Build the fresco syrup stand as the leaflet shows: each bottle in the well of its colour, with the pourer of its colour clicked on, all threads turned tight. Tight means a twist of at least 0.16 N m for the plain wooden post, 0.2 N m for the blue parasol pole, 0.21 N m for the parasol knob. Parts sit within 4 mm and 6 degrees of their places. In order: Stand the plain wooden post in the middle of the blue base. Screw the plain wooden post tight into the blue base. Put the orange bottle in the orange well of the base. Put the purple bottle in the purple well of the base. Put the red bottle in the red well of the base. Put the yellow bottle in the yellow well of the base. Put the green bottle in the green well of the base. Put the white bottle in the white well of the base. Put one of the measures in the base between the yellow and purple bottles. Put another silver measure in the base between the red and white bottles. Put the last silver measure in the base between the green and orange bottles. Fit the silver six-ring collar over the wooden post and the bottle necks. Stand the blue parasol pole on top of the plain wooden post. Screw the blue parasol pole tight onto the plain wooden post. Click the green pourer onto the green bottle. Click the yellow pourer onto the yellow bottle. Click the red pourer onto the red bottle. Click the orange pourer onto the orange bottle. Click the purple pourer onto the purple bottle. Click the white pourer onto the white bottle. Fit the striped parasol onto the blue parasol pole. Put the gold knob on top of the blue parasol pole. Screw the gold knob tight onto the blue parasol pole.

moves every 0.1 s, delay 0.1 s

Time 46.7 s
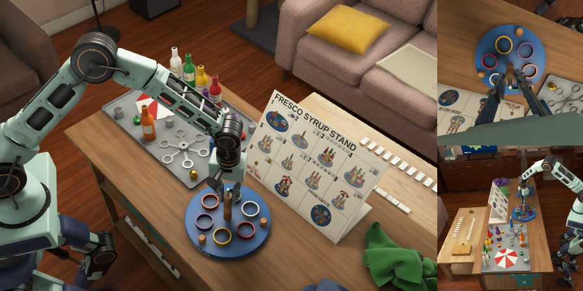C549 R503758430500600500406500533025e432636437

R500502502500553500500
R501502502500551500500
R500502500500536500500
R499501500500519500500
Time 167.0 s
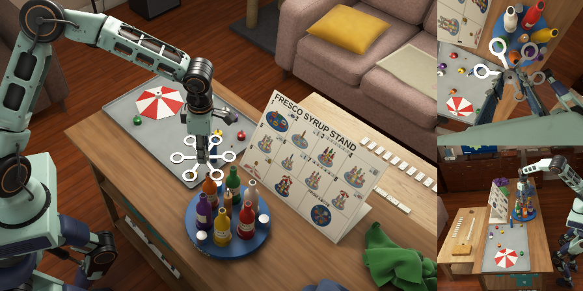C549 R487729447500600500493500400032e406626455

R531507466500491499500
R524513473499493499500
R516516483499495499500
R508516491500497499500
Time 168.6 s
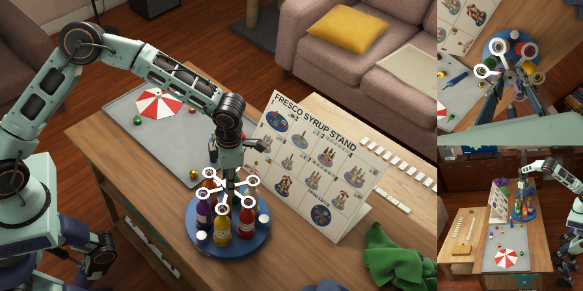C549 R503740430500600500518500402032e424635448

R500505500
R500504500
hold
hold
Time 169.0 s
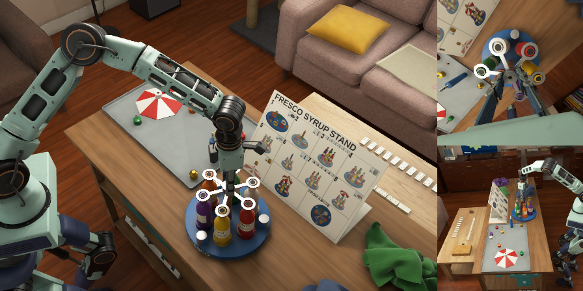C549 R503742430500600500518500402032e425636448

hold
R500504500
R500509500
R500514500
R500515500
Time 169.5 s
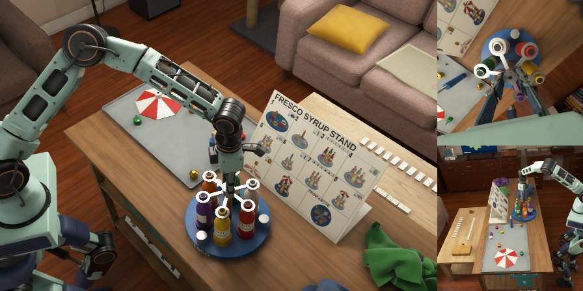C549 R503745430500600500518500402032e426637448

R500512500e504508504
R499508500
hold
hold
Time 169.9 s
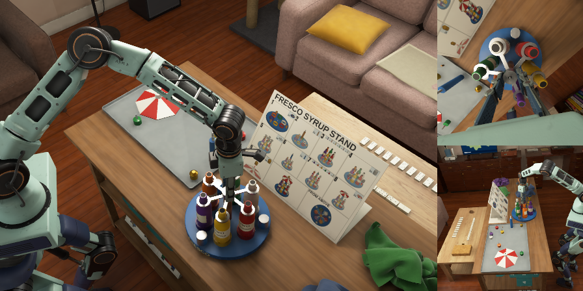C549 R503749430500600500518500402032e427639449

R500502500500500501520
hold
hold
hold
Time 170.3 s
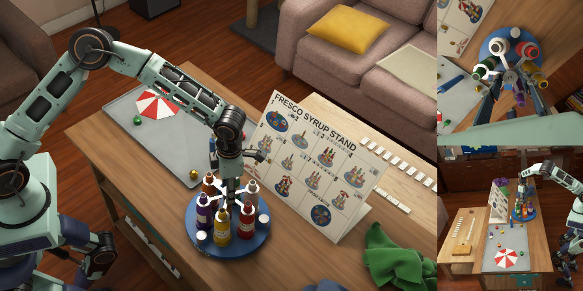C549 R503749430499600500518500402052e428640449

hold
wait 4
R500490500
R499479502
R497473513500497499500
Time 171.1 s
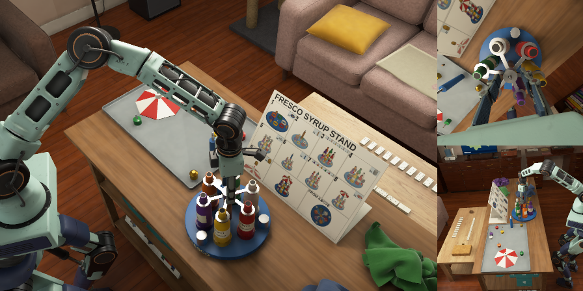C549 R503747430499600500518500402053e427639449

R495474527500495500500
R493482539499493500500
R491491547500491500490e484498516
R490497549500490500500e486502517
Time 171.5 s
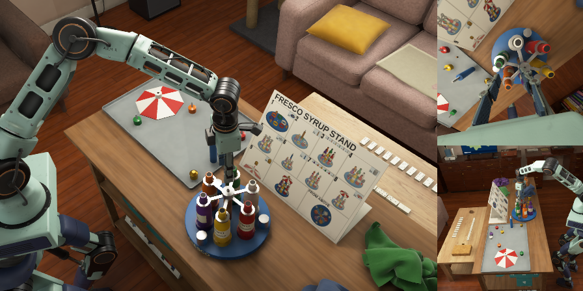C549 R501737443500600500526500403053e420634451

R491500550500490500500e488504516
R491502550500490500500e490505515
R490503550500490501500e491506515
R490504549500490500500e493508515
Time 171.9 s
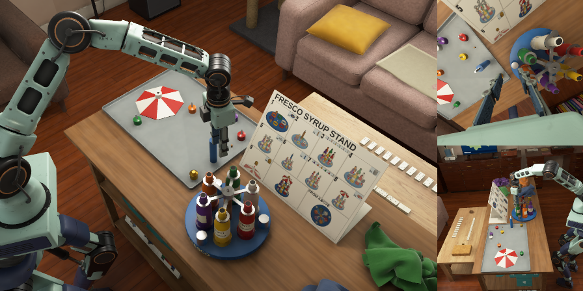C549 R496737465500600500541499409043e414635458

R491506549501490500500e493510515
R492508543501492500500
R493511535500493500500
R495513524500495500500
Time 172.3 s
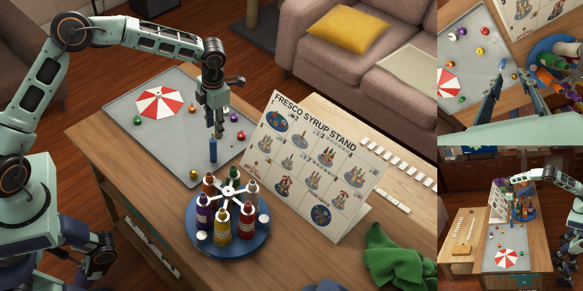C549 R492740485500600499553500415043e412640465

R498512513501497500500
R500507506
R500502501
hold
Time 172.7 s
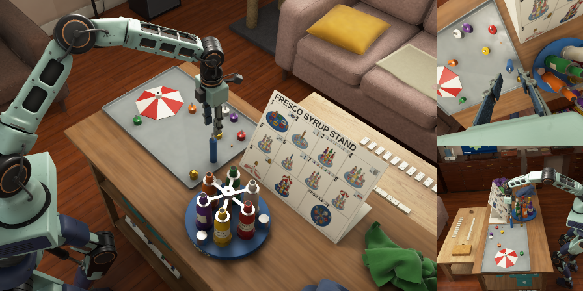C549 R491744490500600500556500417043e412643468

hold
hold
R500513501
R500527501
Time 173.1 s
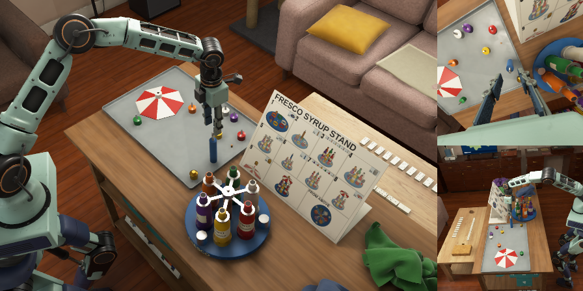C549 R491745490500600500556500417043e412643468

R500536500
R500537500
R501531500e505517507
R500525500
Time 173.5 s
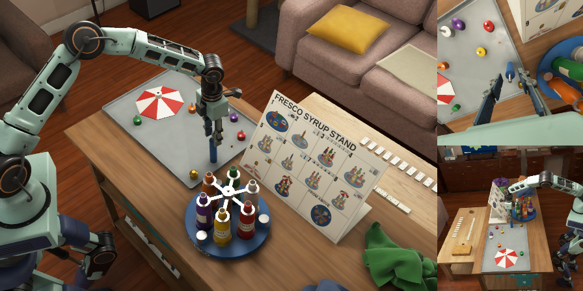C549 R491760490500600500556500417043e415649470

R499518500
R500512500
R500506500
hold
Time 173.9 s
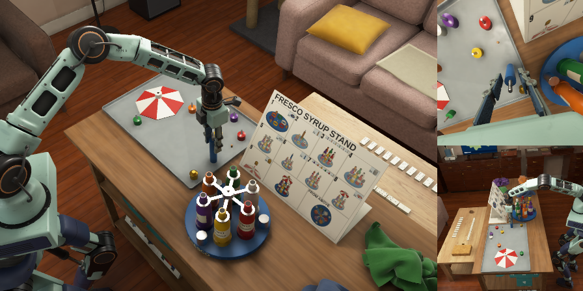C549 R491767490500600500556500417043e417654472

hold
R500500500500500500460
R500500500500500500460
R500500500500500500460
R500500500500500500465
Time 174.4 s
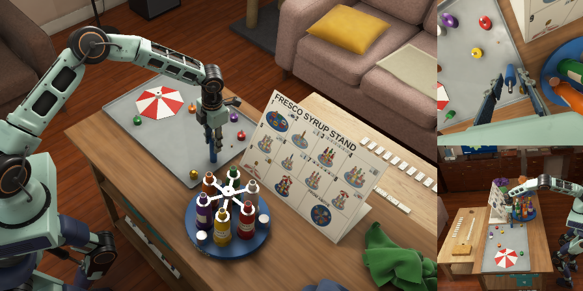C549 R491767490500600500556500417035e417654472

R500500500
hold
hold
hold
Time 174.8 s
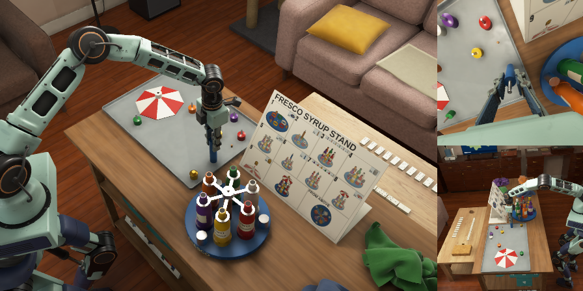C549 R491767490500600500556500417024e417654472

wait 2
R500489500
R500477500
R500464499
R500455497
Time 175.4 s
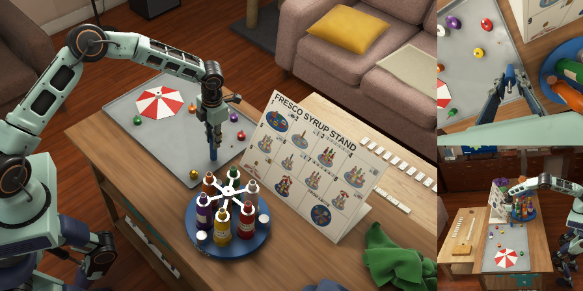C549 R491762490500600500556500417024e416651471

R501450493e490478491
R502449488499501500500
R503452483
R504454477500501501500
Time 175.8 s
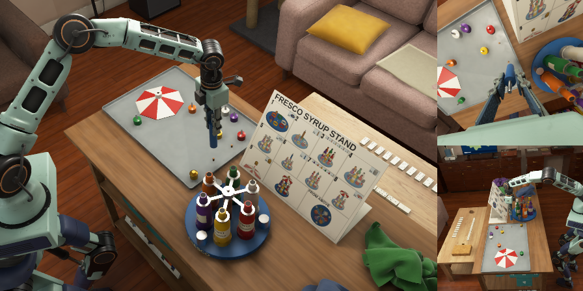C549 R491742488501600500556500417024e411641466

R506460469500502501500
R507465463500503500500
R508474458e501486484
R509480453499502500500
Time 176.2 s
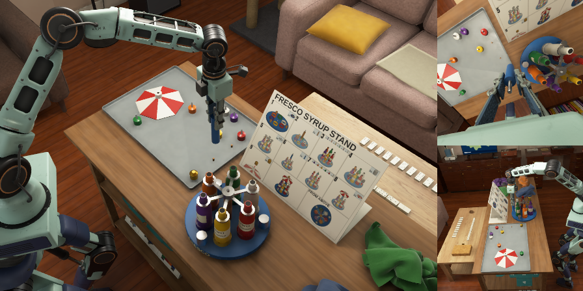C549 R494724475500600500553500415024e410632458

R509488452499503501500
R509492451500503500500
R510495449500503500500
R509497451499503500500e511498486
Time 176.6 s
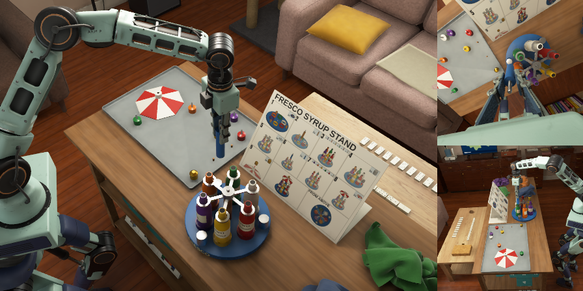C549 R498717454500600500550500413024e413627450

R509500456499503500500e511501489
R508503462e511501490
R505508473500501500500
R503510485500501500500
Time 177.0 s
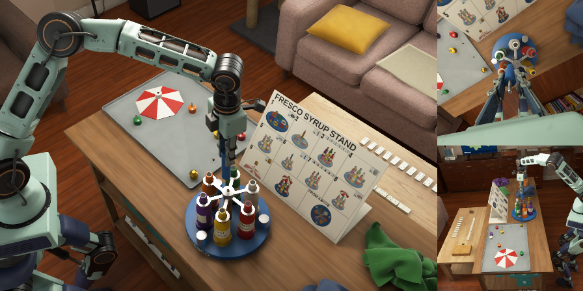C549 R503717433500600500546500411024e419627443

R501507495
hold
hold
hold
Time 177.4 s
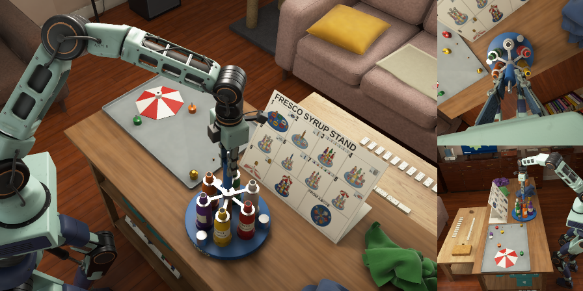C549 R503720430500600500546500411024e419627443

hold
R500503499
R500506499501500500500
R500509500
R500510500
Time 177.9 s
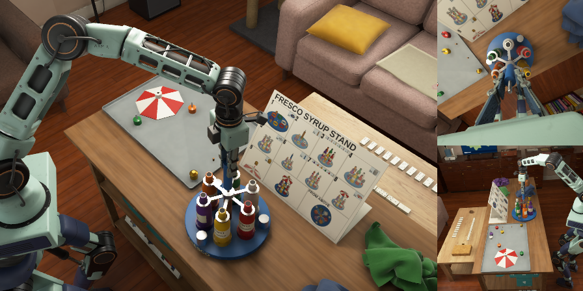C549 R503721430500600500546500411024e420628443

R500509500
R500507500
R500504500
R500502500
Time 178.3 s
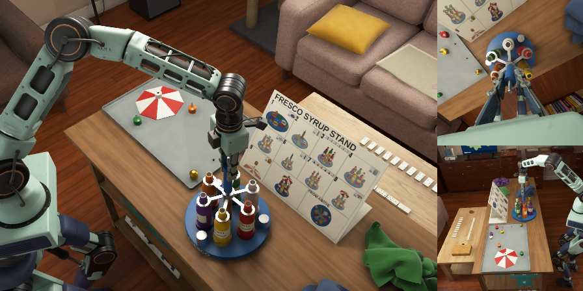C549 R503725430500600501546501411024e421629443

R500501500
hold
hold
R500501500500500500518
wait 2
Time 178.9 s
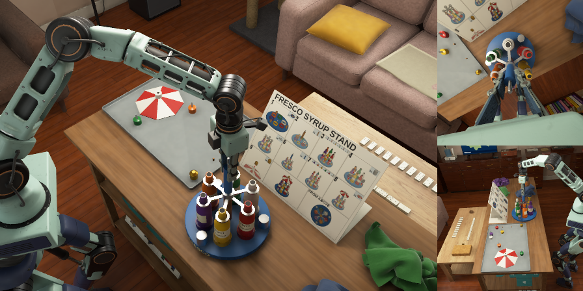C549 R503726430500600501546501411025e421629443

hold
hold
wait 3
R500497500499500500500
R500494500498500500460
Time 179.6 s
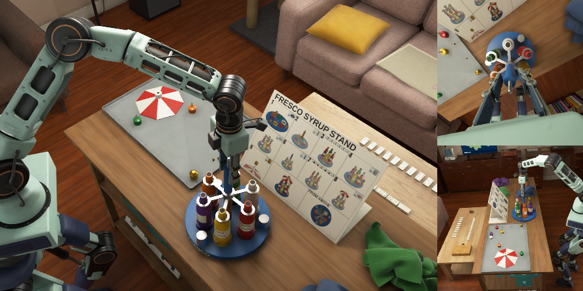C549 R503726430500600501546501411042e421629443

R500495500499500500460
R500498500500500500460
R500500499
hold
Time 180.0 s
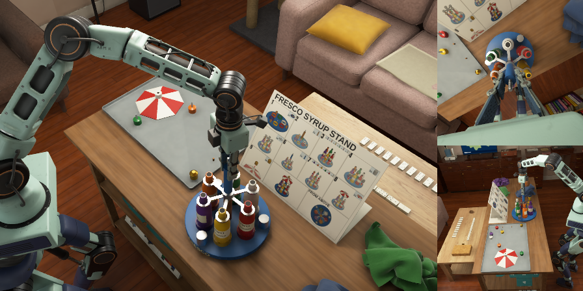C549 R503724430500600499546500411025e420628444

hold
hold
R500501500
R500502500500504500500
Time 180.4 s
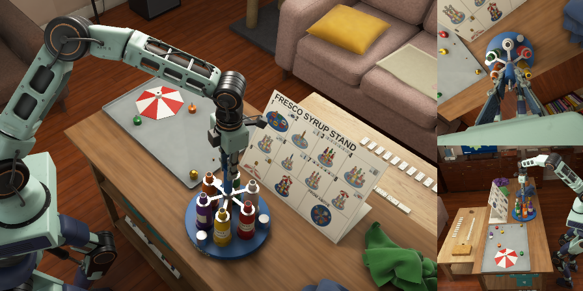C549 R503724430500600499546500411024e420628444

R500502500500522500500
R500502500500542500500e500510514
R500503500500552500500
R500502500500554500500
